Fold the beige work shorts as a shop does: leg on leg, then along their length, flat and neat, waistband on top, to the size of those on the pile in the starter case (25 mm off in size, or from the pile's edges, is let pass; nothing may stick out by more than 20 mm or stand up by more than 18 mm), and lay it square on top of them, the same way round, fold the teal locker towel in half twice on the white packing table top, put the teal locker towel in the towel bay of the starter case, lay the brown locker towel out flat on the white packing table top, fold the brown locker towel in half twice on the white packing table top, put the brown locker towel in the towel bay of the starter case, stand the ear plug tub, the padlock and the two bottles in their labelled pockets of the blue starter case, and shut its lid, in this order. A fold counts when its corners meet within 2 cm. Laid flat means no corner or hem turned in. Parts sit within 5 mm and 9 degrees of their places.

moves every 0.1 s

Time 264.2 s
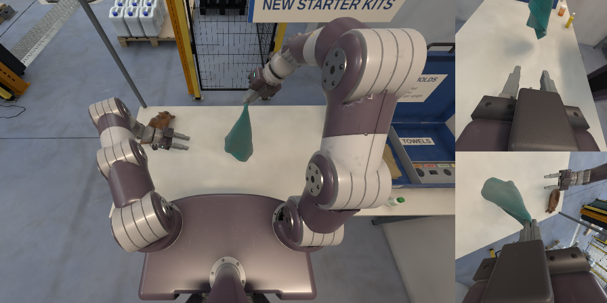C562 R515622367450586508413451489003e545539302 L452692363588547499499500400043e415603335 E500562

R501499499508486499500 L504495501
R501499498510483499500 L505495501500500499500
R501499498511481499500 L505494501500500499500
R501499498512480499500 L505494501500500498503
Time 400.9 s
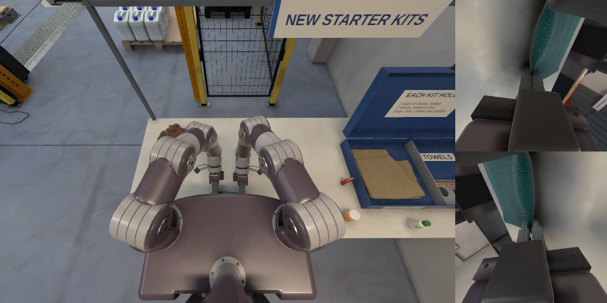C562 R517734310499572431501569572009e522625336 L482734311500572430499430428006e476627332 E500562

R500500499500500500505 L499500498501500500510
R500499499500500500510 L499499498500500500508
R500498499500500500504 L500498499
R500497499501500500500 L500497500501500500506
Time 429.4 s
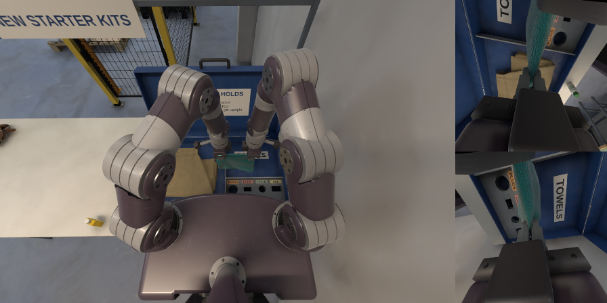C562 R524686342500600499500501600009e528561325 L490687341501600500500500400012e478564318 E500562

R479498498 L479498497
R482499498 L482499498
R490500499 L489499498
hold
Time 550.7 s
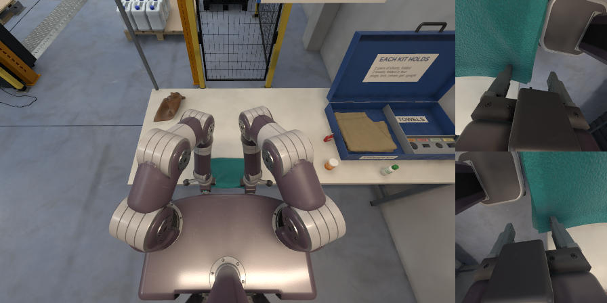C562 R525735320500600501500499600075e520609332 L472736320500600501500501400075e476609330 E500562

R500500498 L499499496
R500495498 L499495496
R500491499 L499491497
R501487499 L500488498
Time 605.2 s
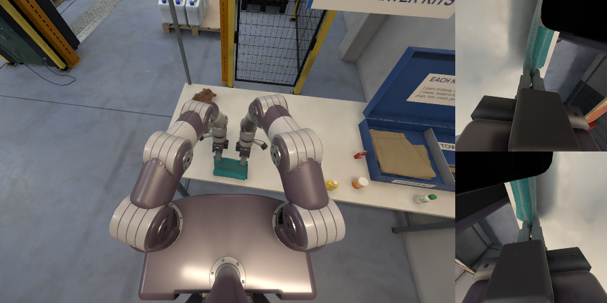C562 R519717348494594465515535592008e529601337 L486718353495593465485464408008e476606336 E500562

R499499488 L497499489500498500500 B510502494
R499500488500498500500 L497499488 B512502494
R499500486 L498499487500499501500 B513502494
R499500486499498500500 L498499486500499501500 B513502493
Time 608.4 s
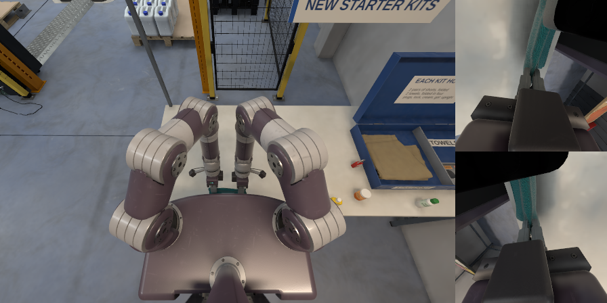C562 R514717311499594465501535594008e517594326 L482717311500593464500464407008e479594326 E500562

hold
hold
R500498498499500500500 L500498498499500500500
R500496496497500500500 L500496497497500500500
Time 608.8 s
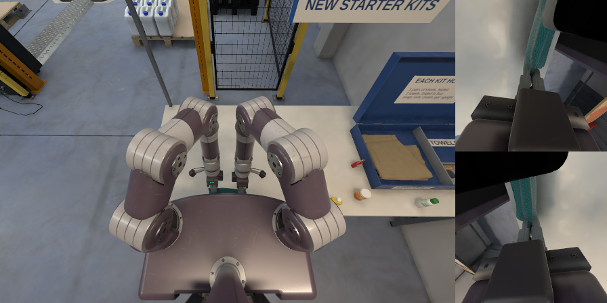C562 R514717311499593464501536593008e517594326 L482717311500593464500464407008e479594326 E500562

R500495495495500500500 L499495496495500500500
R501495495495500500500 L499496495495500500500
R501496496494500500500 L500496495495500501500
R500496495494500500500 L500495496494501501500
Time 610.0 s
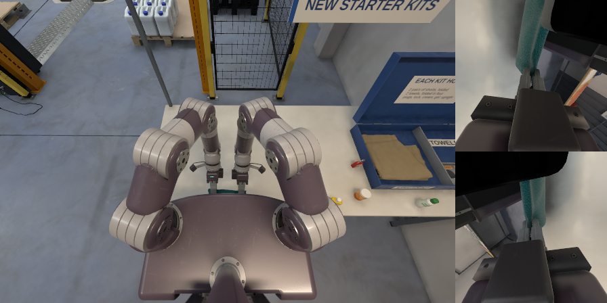C562 R514713307499579439501561579008e520599331 L482714308499579439498439421008e477600331 E500562

R500502499491500500500 L500502499492500501500
R501504499493500500500 L500504499492500500500
R501508501496500500500 L499508501
R500512503 L499512504
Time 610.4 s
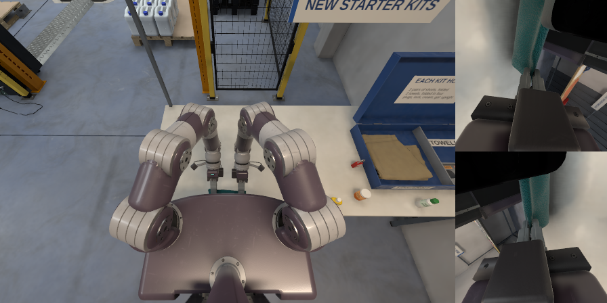C562 R514716308499573431501569573008e521606333 L482716308499572431499431428008e477607333 E500562

R500516507 L500516508
R501519510501500500500 L500519510501500500500
R501518509502500500500 L499518509503500500500
R500516508503500500500 L499516508504500500500
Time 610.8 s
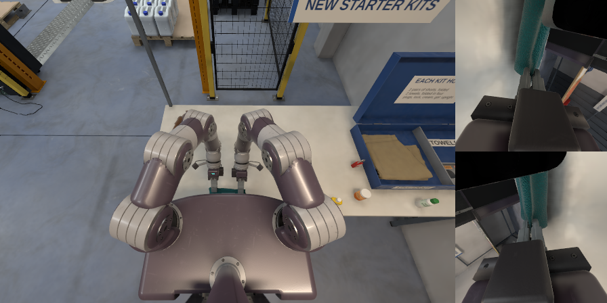C562 R514723312498573432501568573008e521614333 L482724312499573432499432427008e476615333 E500562

R500514507504500500500 L500514507504500500500
R501513506504500499500 L500512506504500500500
R501511505504499499500 L500510506504500500500
R500509504503499500500 L500508505
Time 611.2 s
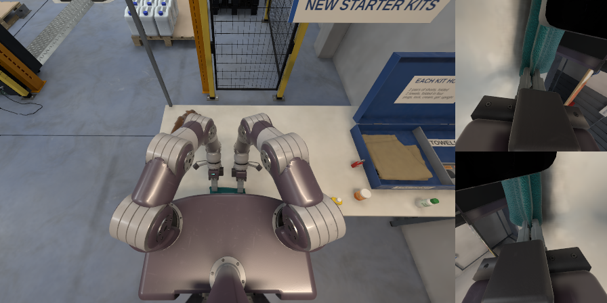C562 R514729315499577436501564577008e522619333 L482730315500577436499436423008e475619333 E500562

R500505502502500500500 L499505503502500501500
hold
hold
L500499499
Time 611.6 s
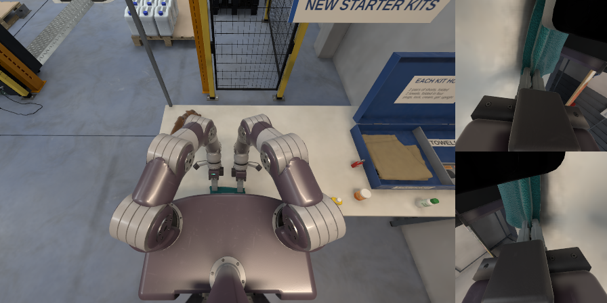C562 R514730316499577437501563577008e522619333 L482731316499577437499437423008e475620333 E500562

R501498499 L500498499
R501492497 L500492497
R500485494 L499484495
R500477493 L499477494
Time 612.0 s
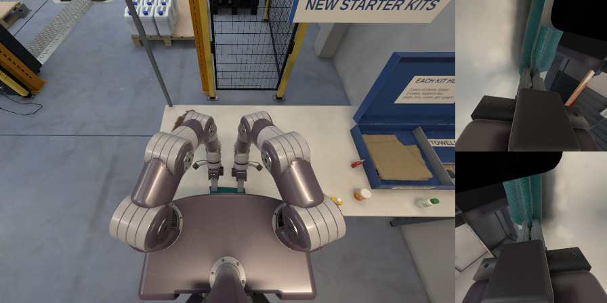C562 R514726314499578437502563578008e521616333 L482726315499578437500437422008e476616333 E500562

R501472493 L500472493
R501469495501499500500 L500469495501501500500
R500467498 L500467498
R500468500501500500500 L500468500501500500500
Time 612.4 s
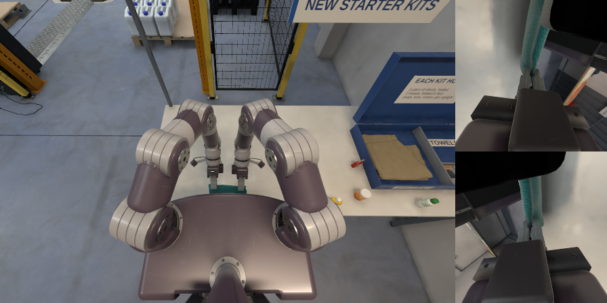C562 R514712313499579438501562579008e521602333 L482713314499579438499438421008e476603333 E500562

R500470500502500499500 L499470500502500500500
R500474500 L499474500
R500479500 L500479500
R501488500500499500500 L500488500
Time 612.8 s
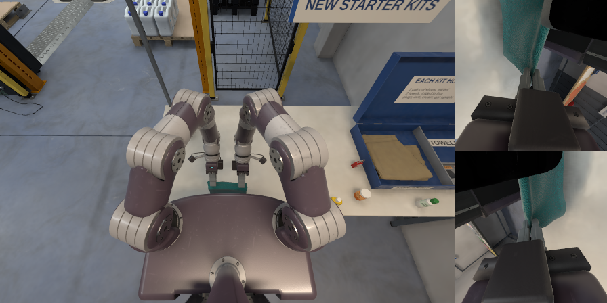C562 R514703314499580440501560580008e522591331 L482704314500580439499439420008e476591331 E500562

hold
R501499499500500500500
L499499499501500500500
hold
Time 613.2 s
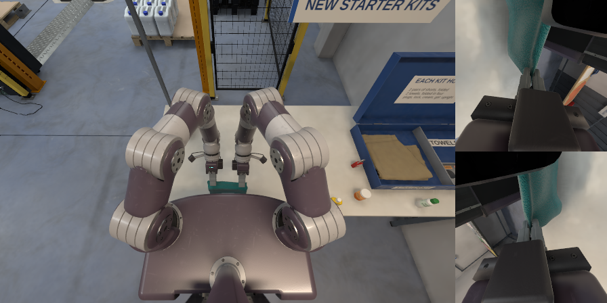C562 R514702314499580440501560580008e522590330 L482703314500580440499440420008e475590331 E500562

L500499499
R500500499
B499500500
B492500500
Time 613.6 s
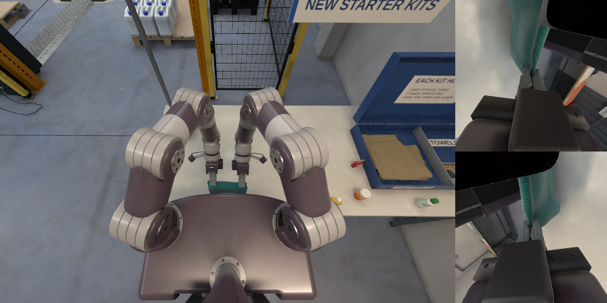C562 R514702314499580439501561580008e522590330 L482703314500580439499439420008e475590331 E500562

B478500500
B464500500
B453501500
B445501500
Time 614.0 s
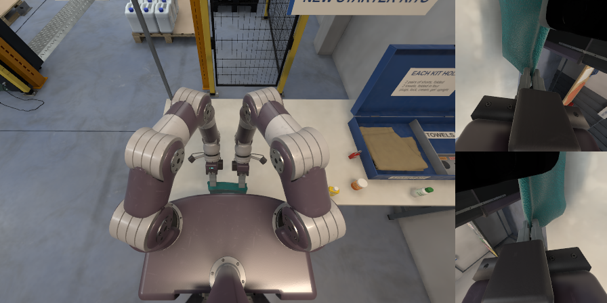C562 R514702313499580440501560580008e521589332 L482703313500580440499440420008e475590332 E500562

L499499498 B444501499
B447500499
B455500500
B467500500
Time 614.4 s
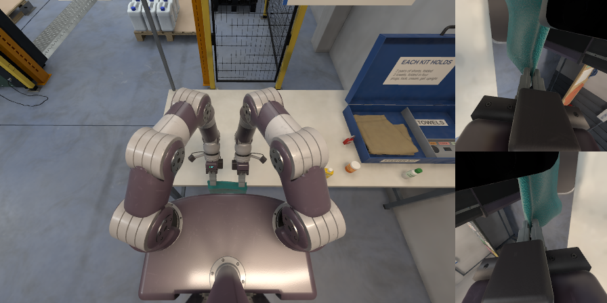C561 R514702315499580440501560580008e522590334 L482703316500580440499440420008e475590335 E500562

B482501500
hold
hold
hold
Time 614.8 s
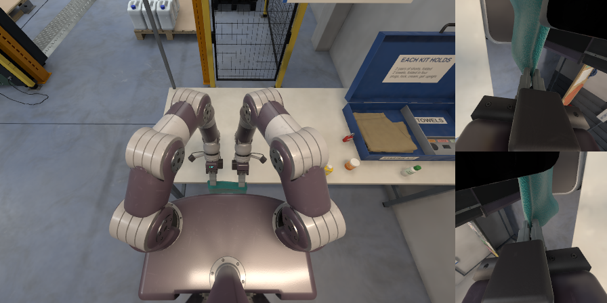C562 R514703314499580440501560580008e522590330 L482703314500580440499440420008e476590330 E500562

hold
hold
hold
hold
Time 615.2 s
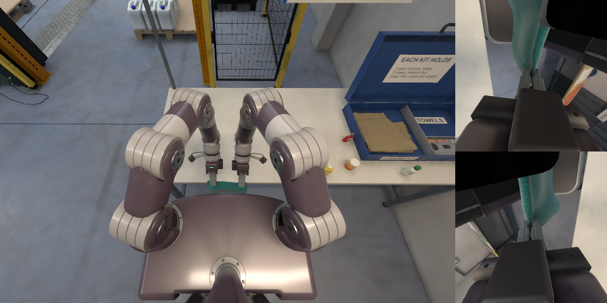C562 R514702314499580440501560580008e522590331 L482703315500580440499440420008e475590331 E500562

hold
hold
hold
hold
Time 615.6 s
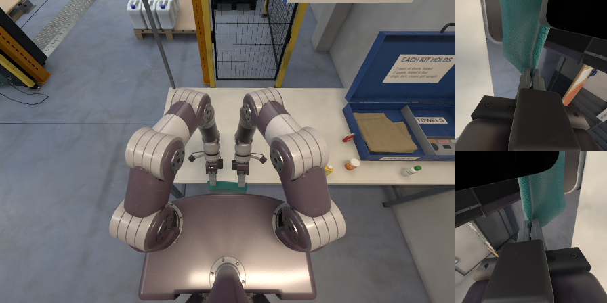C562 R514702314499580440501560580008e522590330 L482703314500580440499440420008e475590331 E500562

R500499498 L500499498
hold
hold
hold
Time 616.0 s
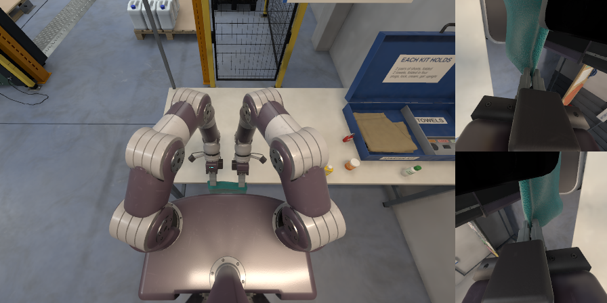C562 R514702314499580440501560580008e522590331 L482703314500580440499440420008e475590331 E500562

hold
hold
hold
hold
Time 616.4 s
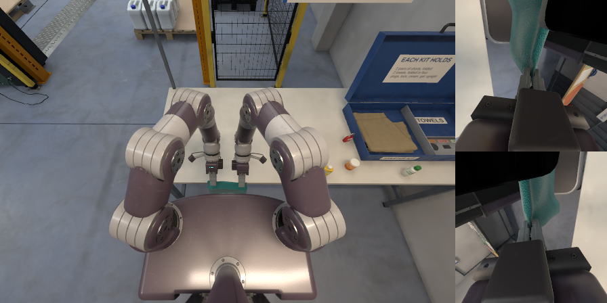C562 R514702314499580440501560580008e522590330 L482703314500580440499440420008e475590331 E500562

hold
hold
hold
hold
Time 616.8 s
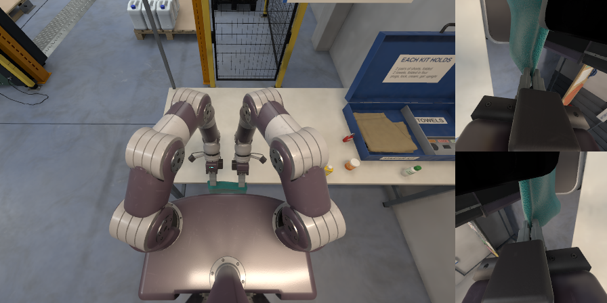C562 R514702314499580440501560580008e522590330 L482703314500580440499440420008e475590331 E500562

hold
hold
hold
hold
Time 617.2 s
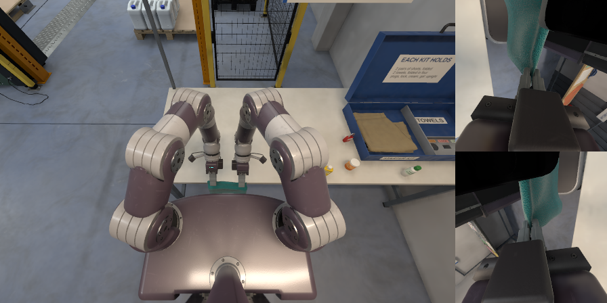C562 R514702314499580440501560580008e522590330 L482703314500580440499440420008e475590331 E500562

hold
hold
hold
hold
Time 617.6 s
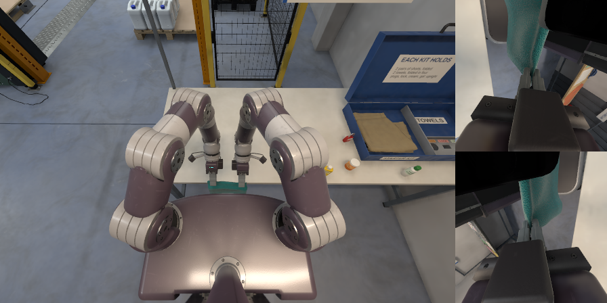C562 R514702314499580440501560580008e522590330 L482703314500580440499440420008e475590331 E500562

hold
R500506499 L500506499
R501512499 L500512499
R501517500 L499517500
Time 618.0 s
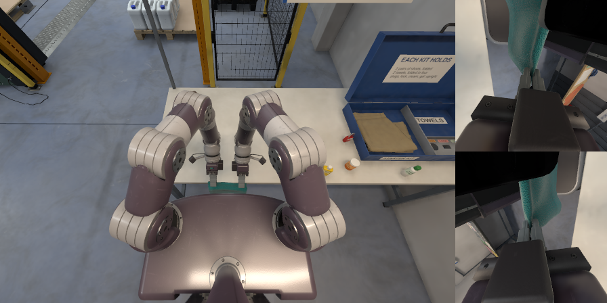C562 R514706314499580439501561580008e521593331 L482707314500580440499440420008e476593331 E500562

R501521500 L499521501
R500524500 L500524501
R500525500 L500525500
R501525500 L499525500
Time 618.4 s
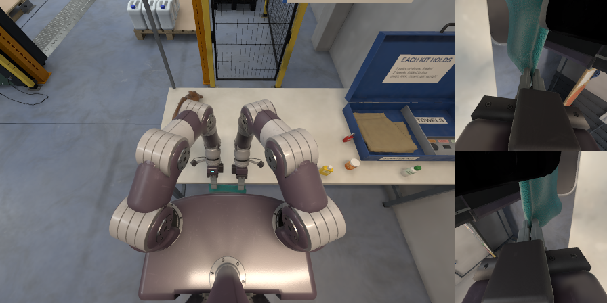C562 R514717314499579439501561579008e521603332 L482718315500579439499439421008e476603333 E500562

R501525501502500500500 L499525501502500501500
R500524501 L500524502
R500522501 L500522502
R501519502 L499519502
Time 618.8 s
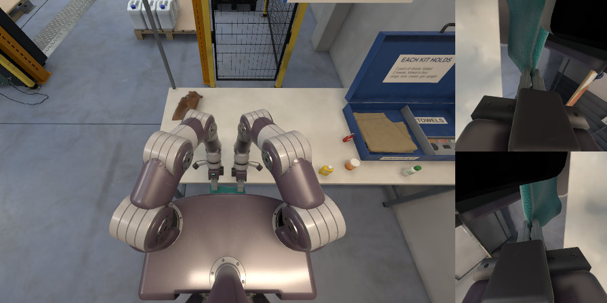C562 R514727315499580440501560580008e521613333 L482728316499580440499440420008e476614333 E500562

R501515502502500500500 L499515501502500500500
R500508500 L500508500
hold
hold
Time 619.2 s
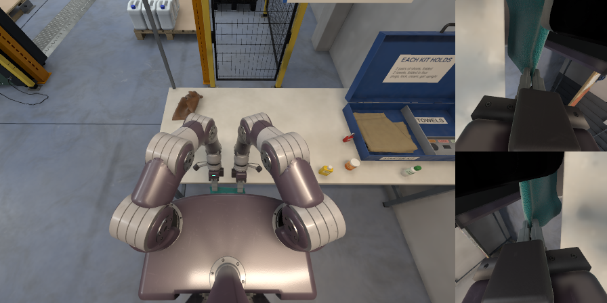C562 R514730316499581441501559581008e521617332 L482731316499581441499441419008e476617333 E500562

L499499500
hold
hold
B507500500
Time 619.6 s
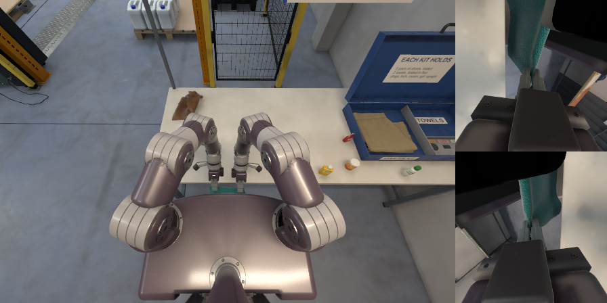C562 R514730316499581441501559581008e521617333 L482731316499581441499441419008e476617333 E500562

B518500500
B530500500
B540500500
B549500500
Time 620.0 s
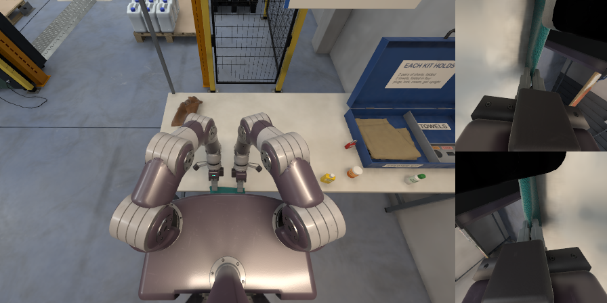C562 R514730316499581441501559581008e521617331 L482731317499581441499441419008e476617331 E500562

B553500501
B554500501
B551500500
B546500500
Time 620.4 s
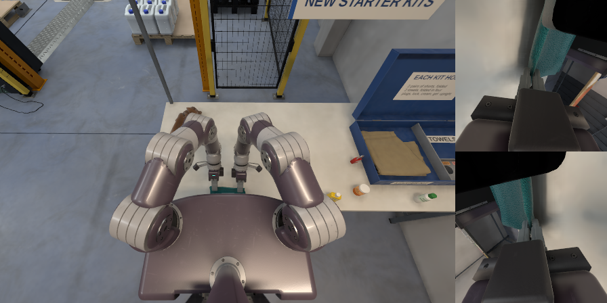C562 R514731315499581441501559581008e521617329 L482731316499581441499441419008e476617329 E500562

B538500500
B527500500
B515500500
hold
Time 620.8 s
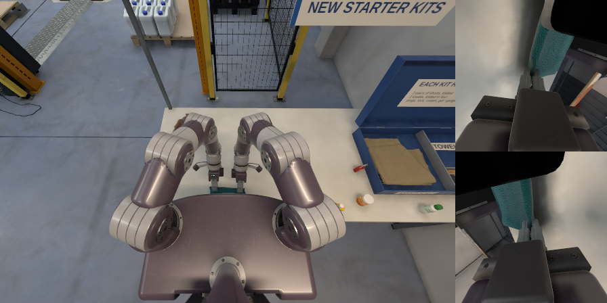C562 R514730314499581441501559581008e521617330 L482731315499581441499441419008e476617330 E500562

hold
hold
hold
hold
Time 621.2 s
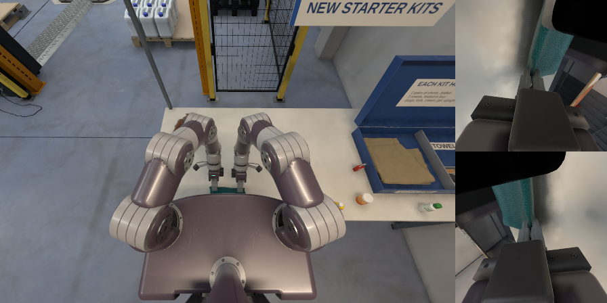C562 R514730316499581441501559581008e521617333 L482731316499581441499441419008e476617333 E500562

hold
hold
hold
R500499498500500500508 L500499498500500500508
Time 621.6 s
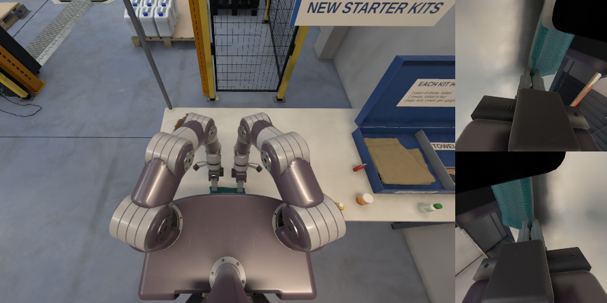C562 R514730316499581441501559581008e521617333 L482731316499581441499441419008e476617333 E500562

R500499499500500500518 L500499499500501500518
R501499500 L500499500501501500500
R500498500501499500508 L500498500501500500508
R500497500 L500497500
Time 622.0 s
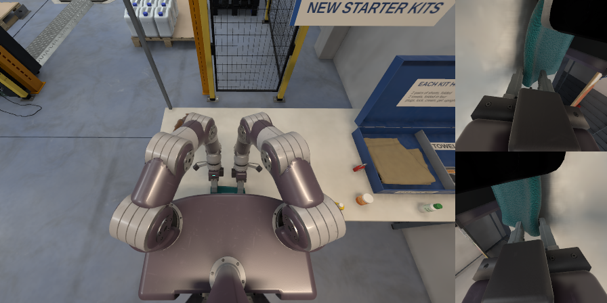C562 R514730316499581441501559581034e521617332 L482731316499581441499441419034e476617333 E500562

R500496501500500499504 L500496501500500500504
R500493504 L500493504
R500491507500500500506 L499490507500500500506
R501489510502500500500 L499488510502500500500
